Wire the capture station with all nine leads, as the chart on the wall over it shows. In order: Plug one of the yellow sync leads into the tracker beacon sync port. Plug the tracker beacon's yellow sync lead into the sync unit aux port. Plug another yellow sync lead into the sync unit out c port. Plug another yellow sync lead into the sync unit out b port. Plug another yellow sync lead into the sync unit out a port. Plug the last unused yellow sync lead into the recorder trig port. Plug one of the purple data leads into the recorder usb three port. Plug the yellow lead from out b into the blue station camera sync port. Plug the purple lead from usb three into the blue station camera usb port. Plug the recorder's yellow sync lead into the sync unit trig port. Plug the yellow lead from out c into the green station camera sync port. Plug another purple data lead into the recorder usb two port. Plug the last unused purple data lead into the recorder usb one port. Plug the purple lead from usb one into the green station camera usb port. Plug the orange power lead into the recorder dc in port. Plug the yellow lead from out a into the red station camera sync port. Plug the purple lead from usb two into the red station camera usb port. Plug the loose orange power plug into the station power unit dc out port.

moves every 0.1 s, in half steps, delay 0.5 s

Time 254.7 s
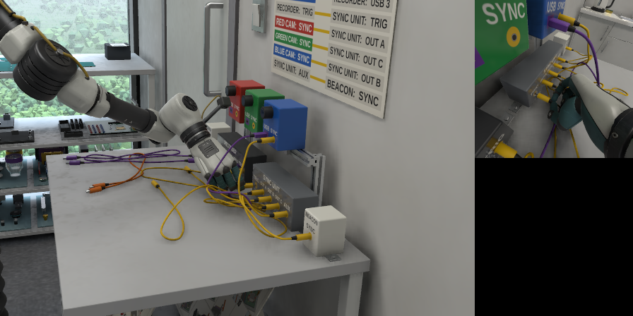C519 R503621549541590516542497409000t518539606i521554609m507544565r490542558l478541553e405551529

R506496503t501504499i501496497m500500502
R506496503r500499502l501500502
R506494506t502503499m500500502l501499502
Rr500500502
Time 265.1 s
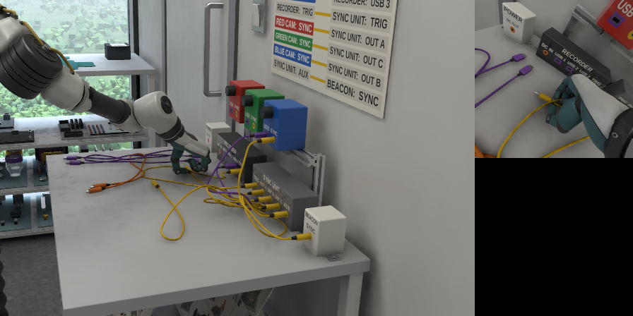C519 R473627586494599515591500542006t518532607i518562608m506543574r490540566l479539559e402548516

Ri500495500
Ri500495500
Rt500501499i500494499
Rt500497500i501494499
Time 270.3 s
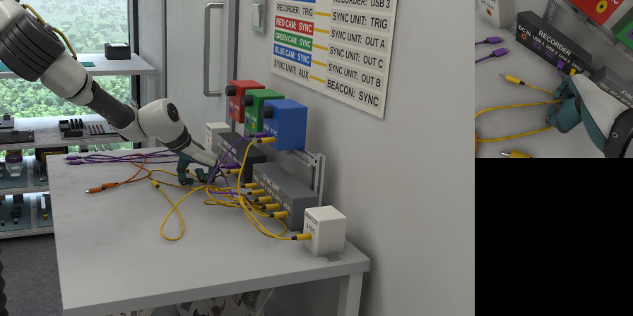C519 R479627569494599515591500542008t518531606i518564607m507544574r490540566l478539558e406538508

R496460502
R496460502
R496462502i500499500
R496474502
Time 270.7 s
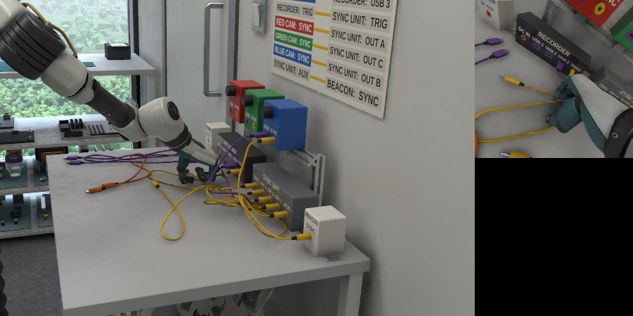C519 R479624569494599515591500542007t518532606i518564608m507544574r490540566l479539559e407535507

hold
hold
hold
hold
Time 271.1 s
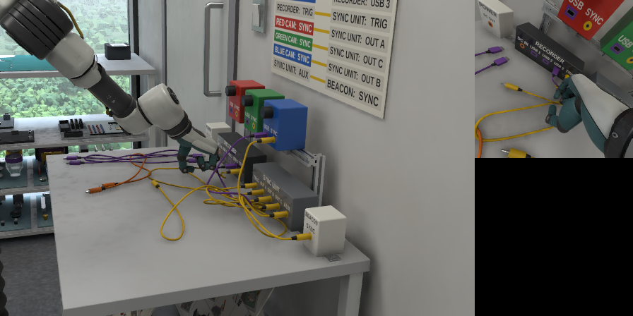C519 R479618569494599515591499542006t518532606i518563608m507544574r490540566l479539559e412524505

hold
R496494499
hold
R496492499
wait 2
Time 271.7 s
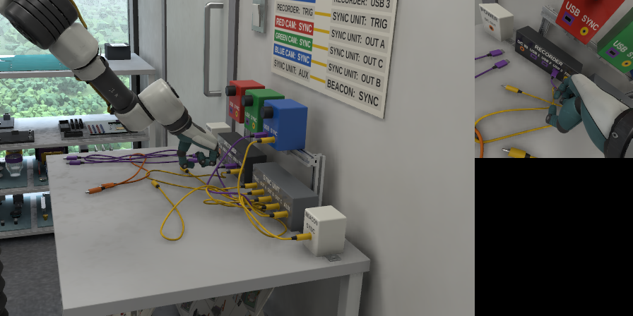C519 R479617569494599515591500542006t518532606i518563608m507544574r490540566l479539559e413522506

hold
R493490513499496501500
R489484526497494503500
R485480539494490503500
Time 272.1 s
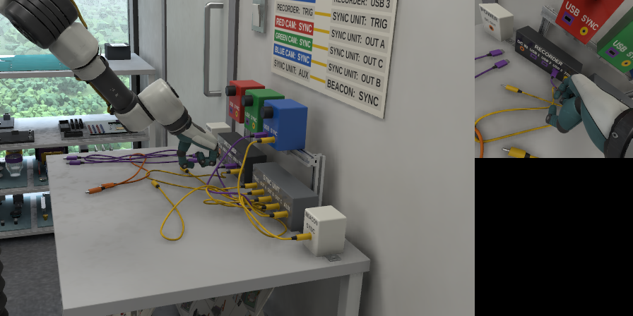C519 R479616569494599515591500542006t518532606i518563608m507544574r490540566l479539559e414521506

R483482544494490503500
R479488551496488504500
R474498553497488506500
R477506547499488504500
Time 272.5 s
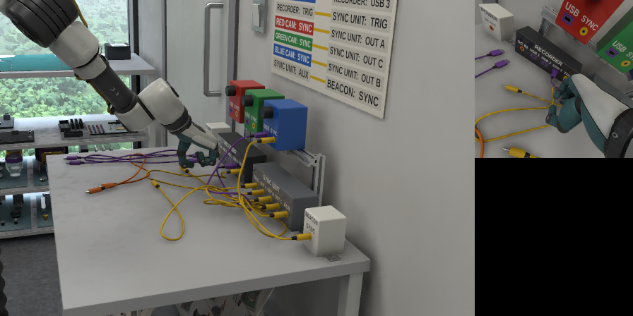C519 R479616570493599514590500543006t518532606i518563608m507544574r490540566l479539559e414521506

R481510540499490504500
R486510526
R489508520499496501500
R493504510500496500500
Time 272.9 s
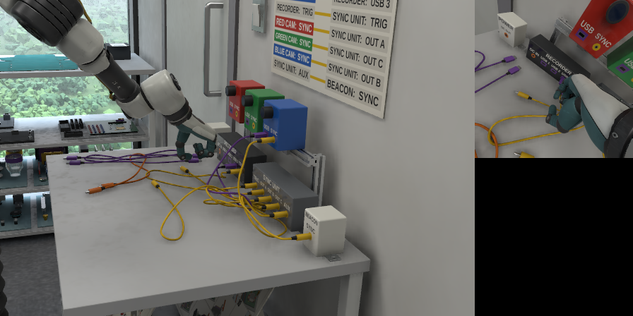C519 R476614578490599511587503549006t518532606i518563608m507544574r490540566l479539559e415522508

hold
R499496499500500500500
hold
hold
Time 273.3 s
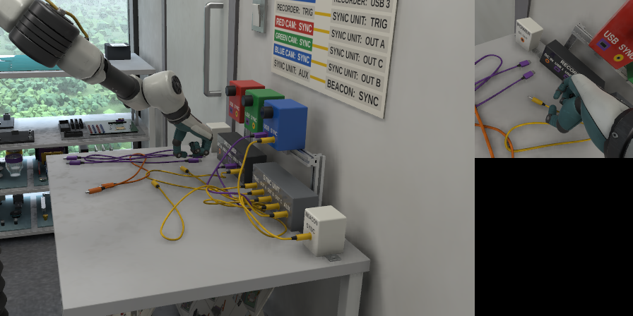C519 R473616586486599509584507554006t518532606i518563608m507544574r490540566l479539559e411534512

R499512501
R499526501499500499500
R497536500
R497534500
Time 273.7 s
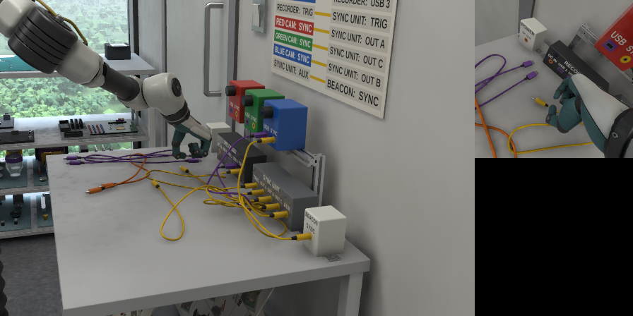C519 R472617587485599509583507556006t518532606i518563608m507544574r490540566l479539559e411534512

R497530500499502499500
R499524501
R499516501
R499510501
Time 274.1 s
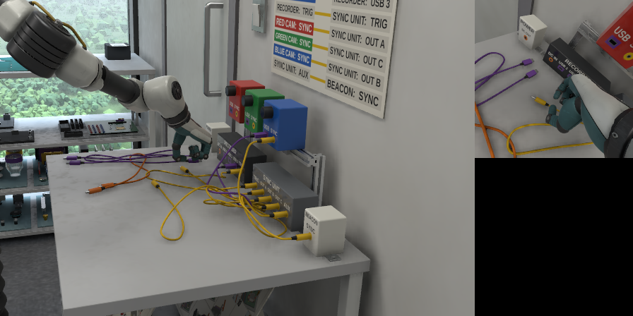C519 R472621587486599509583507555006t518532606i518563608m507544574r490540566l479539559e408540514

R497506500
R497504500
hold
Ri500501501
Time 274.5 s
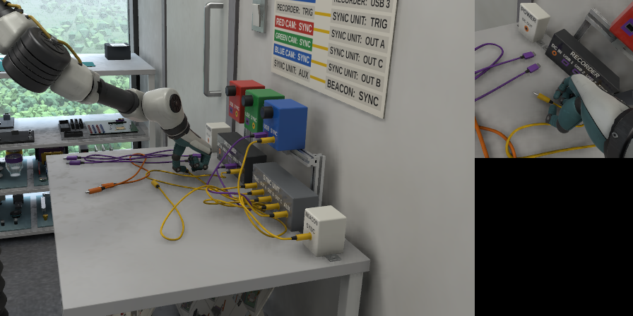C519 R472627587486599508583507555006t518532606i518563608m507544574r490540566l479539559e405546518

hold
hold
Rt500504500i500496501
hold
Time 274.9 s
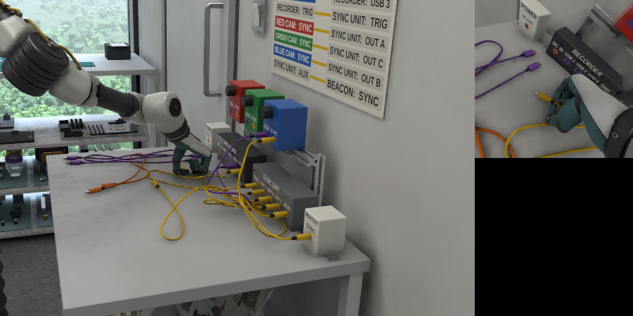C519 R473628587487599509583506555006t518532606i518562607m507544574r490540566l479539559e404547518

Rt500504500
Ri500496501
Rt500502500i500496501
Rt500497500
Rt500498500i500501501
Rt500503498i500497499m500500499r500500499l500500499
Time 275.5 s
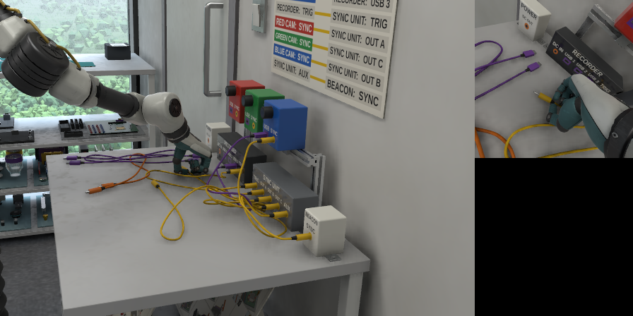C519 R473628587487599509583506555000t518535606i518558607m507544574r490540566l479539559e404547518

Rt501509496i501494497m500500497r500500497l500500497
Rt501511495i502491496
Rm500500497r500500497l501500497
Ri501492496m500500497r500500497
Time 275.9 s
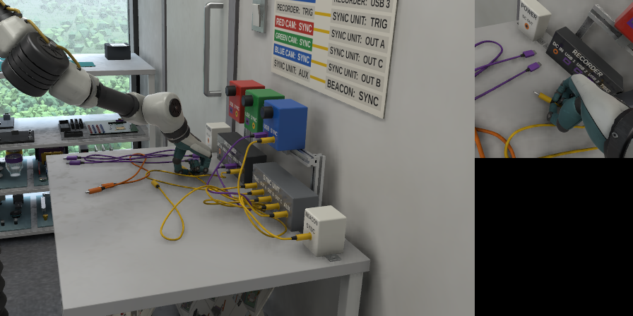C519 R473628587487599509583506555000t518535606i519554607m507544574r490540566l479539559e404547518

R496496502t501510495i500492496m500500497r500500497l501501498
R497490500m500500497r500500497l500500498
R497484500i501491495m500500497r500500497l500500498
R499480501t501507497i501494497m500500497l500500498
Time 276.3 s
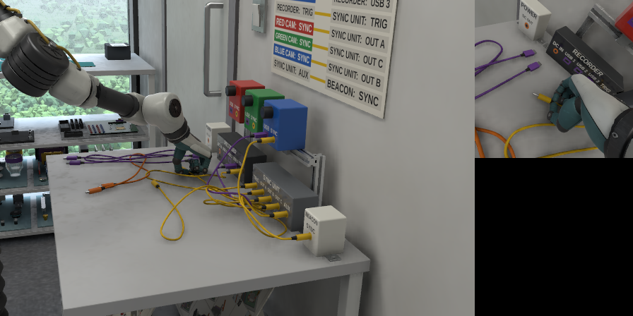C519 R473628587487599509583507555000t518538605i521553606m507544571r490540563l479539556e404547518

R496478502t501504498i500496498m500500497r500501497l500501498
R497476500
R499480501m500501498l500501499
R499488501t501505498r499501499l500501499
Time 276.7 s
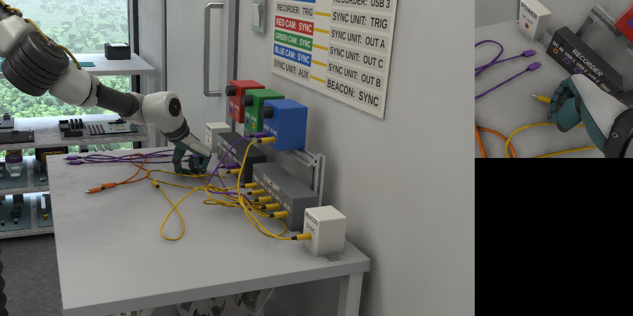C519 R472627587486599508583507555000t517538606i520553607m507544567r490540560l479540554e405546517

hold
hold
Rr500502499
hold
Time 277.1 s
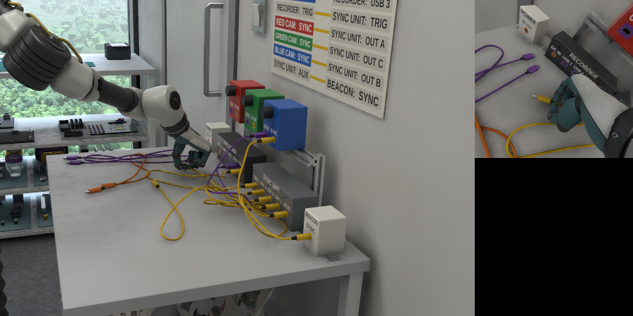C519 R472624587486599508583507555000t517537606i519553607m507544563r490541557l479541552e407543515

hold
hold
R500498503
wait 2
R497496500
hold
Rt501506497
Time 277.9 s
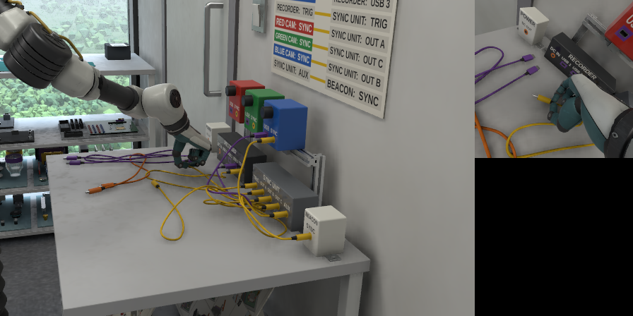C519 R473623587486599508583507555000t517537606i519553607m507545563r490543556l478542551e407543515

R500492500500504500500i501495497
R504484498499512499500t501507497
R508476497497520497500
R511472494498528496500
R512466490500538494500i501494497
R514462486500544492500
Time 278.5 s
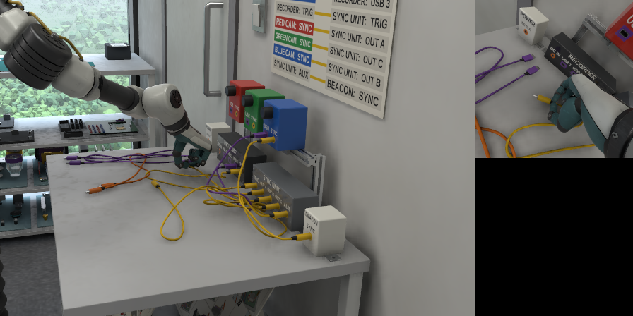C519 R473623587486599508584507555000t517537606i519553607m507545563r490543556l478542551e407543516

R515456481501550487500
R515458476502554483500t501508496i501493496
R515454467504560479500
R512454459504564476500t502509496i502492496
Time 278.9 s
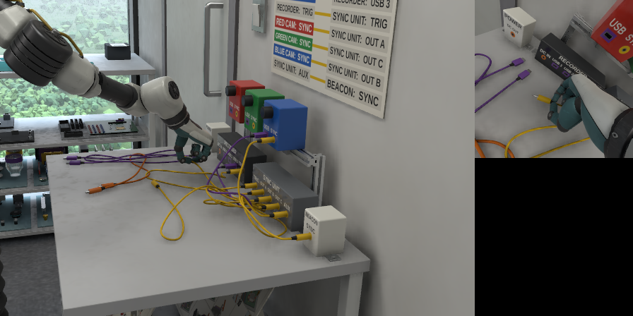C519 R475619586490599510592505538000t517538606i519553607m507545563r490543556l478542551e408540514

R510450452504568476500t502510495i502491495
R509450447504570476500t502512494i502489494
R511448445502570477500t501512493i500489493
R514450442501570479500t501509495i501492495m500500501r500500501l500500501
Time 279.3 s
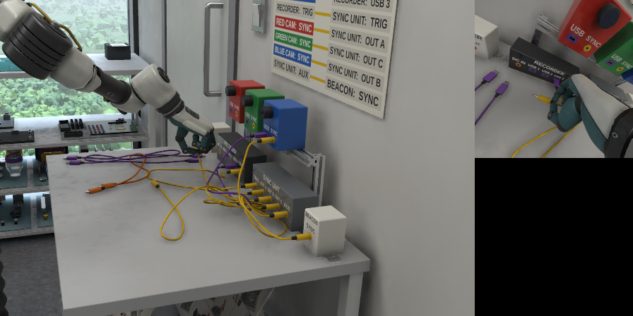C519 R479611581505599512600495502000t517538606i519553608m507545563r490543556l478542551e408537511

R518452440498572484500t501506497i501495497m500500502r500499502l500499502
R524456437497574489500t501504498i500496498m500499504r500499503l501499503
R530464440498576493500m500499504r500499504l501499503
R533472443501572496500
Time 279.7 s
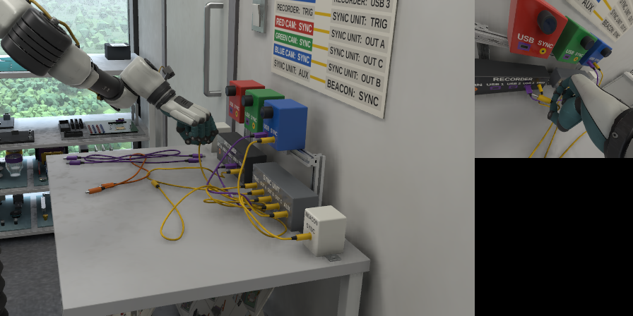C519 R482602571524597508590481462000t517538606i519553608m507545563r490543556l478542551e409535510

R533482460501558499500m500500503r500499502l500499502
R536488477500540500500
R534494496501522501500
R531496508
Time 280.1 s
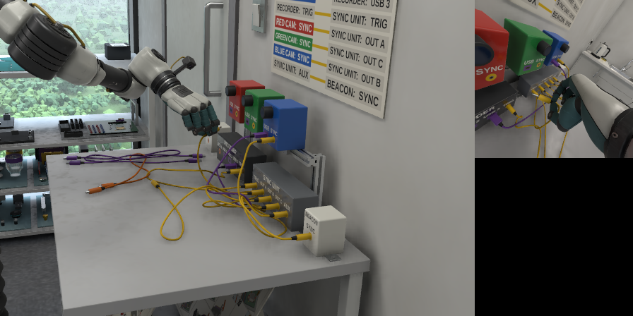C519 R487593559535593493560472425000t517538606i520553608m507544566r490542558l478541553e410538514

R520496508500500500500m500500499r500500499l501501499
R507496504m500500498r500501499
hold
hold
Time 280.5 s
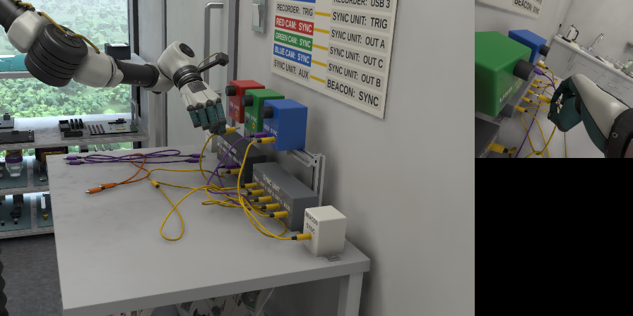C519 R494590551531593482528472408000t517538606i519553609m507544569r490541561l478539556e411544527

hold
hold
R502494504499498499500
R506490506
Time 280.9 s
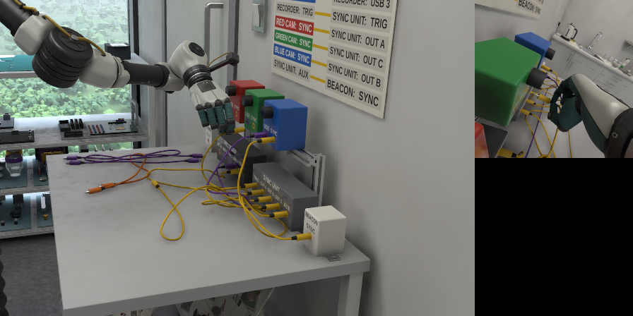C519 R498590552530593482527473408000t517538606i519553609m507544568r490541560l479540555e412546534

R506492506
R507494504
R506496503
R506496503
R504496504
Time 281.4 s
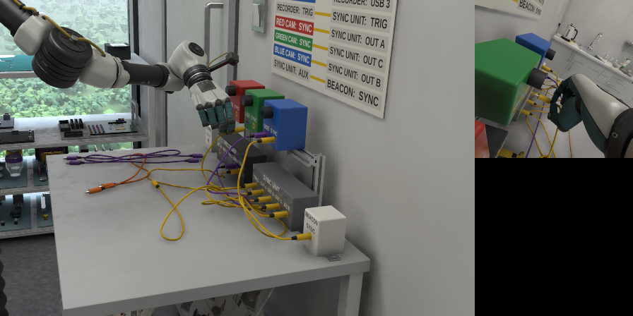C519 R498590553531593481528472408000t517538606i519553609m507544567r490542560l479540555e412546535

R504496504
R503490506
R500488506
R499484507
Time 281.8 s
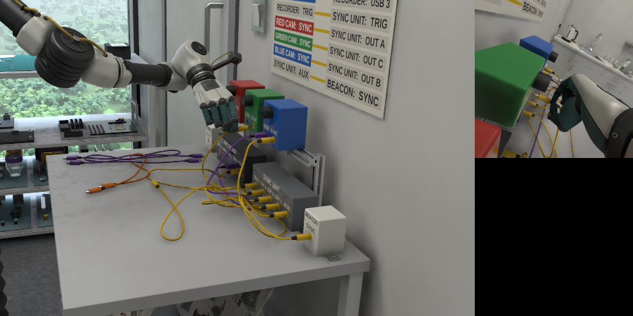C519 R500589553531593481528472408000t517538606i519553609m507544567r490542560l479540555e412546537

R499484510t501505498
R499486510i501494496
Rt501506497
Rt502507497i501493496
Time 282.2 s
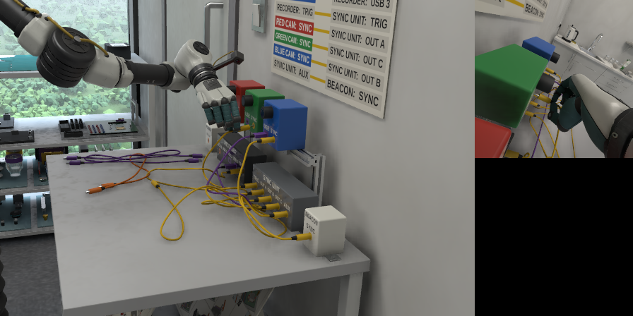C519 R501589554531593481528472408000t517538606i519553609m507544567r490542560l479540555e412546539

Rt502507496i501493495
Rt502508496i501492495
Rr500500499l500500499
Rt502509495i502491494m500500499
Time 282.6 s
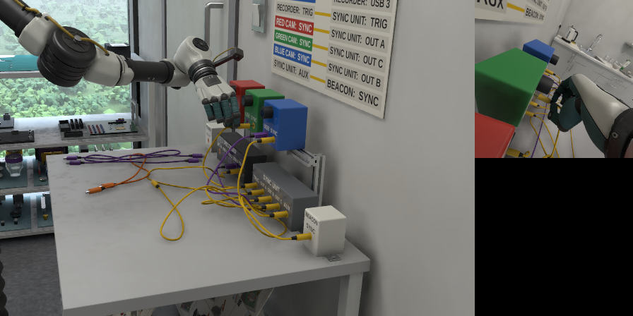C519 R501587555531593481528472408000t517538606i519553609m507544567r490542560l479540555e413546540

R503496503t502510495
R507496504i502490494m499500500
R510496507t502511494i502489493r500500501l500500501
R512496508m500500501
R512496508t503512493i502488492
R513494510
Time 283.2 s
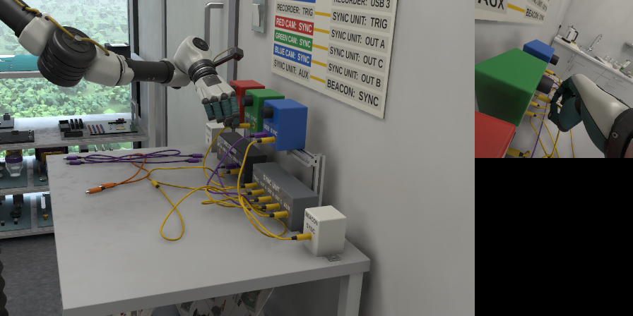C519 R501587555531593481528472408000t517538606i519553608m507544567r490542559l479540554e413546540

R513492512t503513492i502487491
R515490517
R517490517t504514492i503486491r500500499l501500499
R519490518
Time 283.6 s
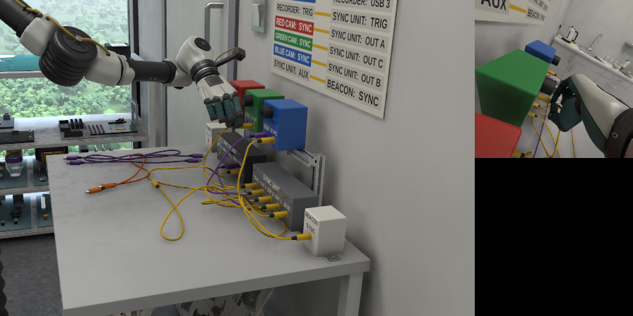C519 R502588556531593481528472408000t516538606i520553609m506544567r490542560l478540555e413546543

R522490518t505515491i503485489m500500499
R520490519t506516490i504484488
R520490519
Rt506516489i504482487r499500499
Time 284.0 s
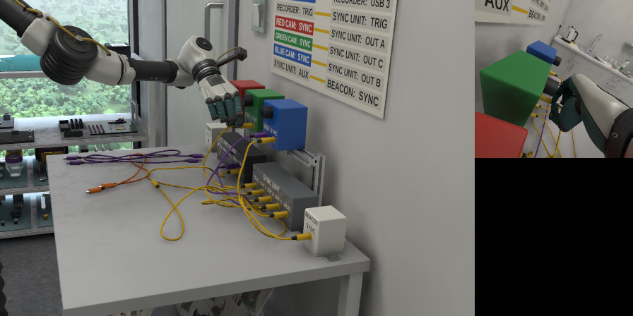C519 R503587556530593481527472408000t514539606i519554609m507544568r490542560l478540555e413546547

R514492514
R504494507t506517488i505480486m500500499l500500499
R497498503
R493498502t506518487i505480485r500501499
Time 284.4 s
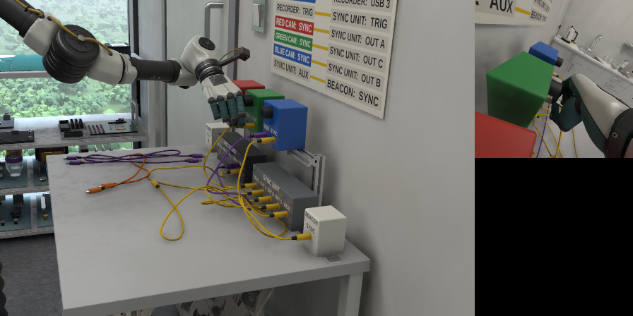C519 R504587557530593480527472408000t514540606i519554609m507544567r490542560l479540554e413546550

R493498502
R496496504500498500500t506519486i505479484m500501499l500501499
hold
R500496506t505520485i505478483r500500499
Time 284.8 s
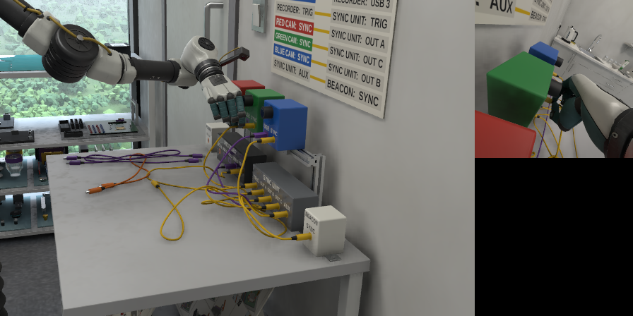C519 R504587557531593481527472408000t514540606i519554609m507544566r490541559l479540554e413546548

hold
R499496504t506522484i506477482m500500499
hold
hold
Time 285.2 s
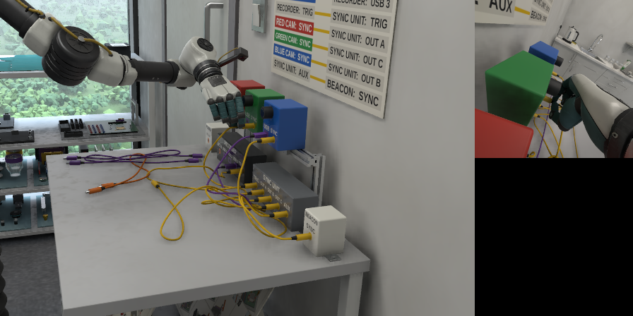C519 R504588557531593481528472408000t515540606i519554609m507544565r490542558l478541553e413546544

Rt505516489i504483487m500500502r500500501l501499501
Rt503503497i501496495m500501504r500500504l501498503
Rt502494500i499506499m500499505r500497505l501498506
Rt502493500i499507499m499499507r500498507
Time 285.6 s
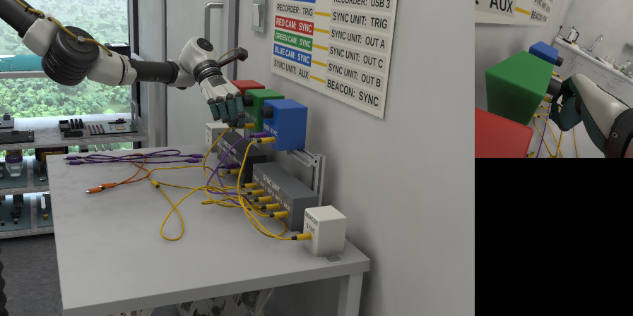C519 R504588557531593481528472408000t515540606i519554609m507545564r490542557l478541552e413546545

Rt502492501i499507500
Rt501496501i500503500m500499504r500500502l500500502
Rt500499500m500500502r500501501
R496494499
R493490499r500500501
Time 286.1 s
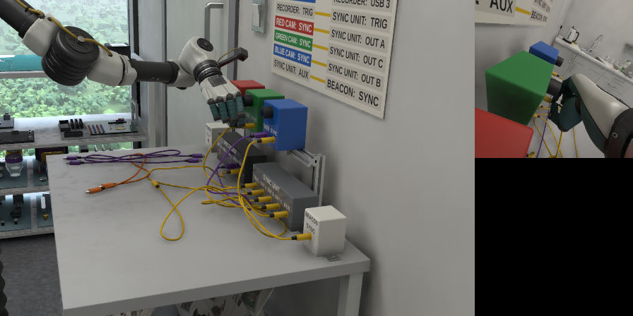C519 R504588557531593481529472408000t517536606i518559608m507544570r490540563l479539557e413547545

R486482498
R473472491
R460462487
R452460484
R450462486
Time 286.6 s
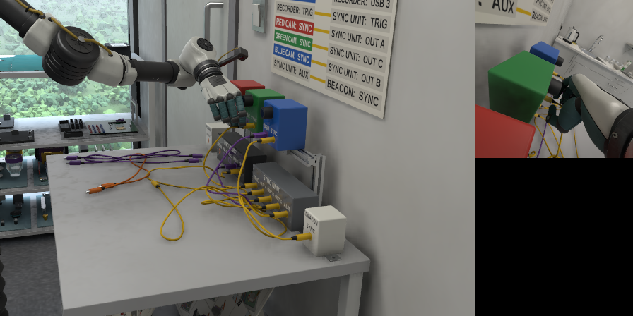C519 R504588557531593481529472408005t518532606i518562608m506543574r490540566l479539559e413546544

R464476491
hold
hold
R499496501
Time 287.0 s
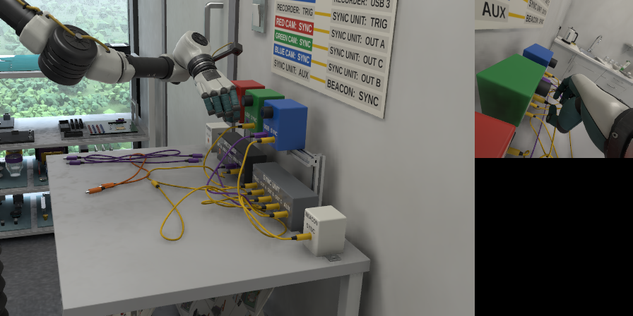C519 R499583556532593481529472408005t518532606i518562608m506544574r490540566l479539559e414544537

hold
hold
R485500510499490499500t500499500i500501500
R469506521496480499500
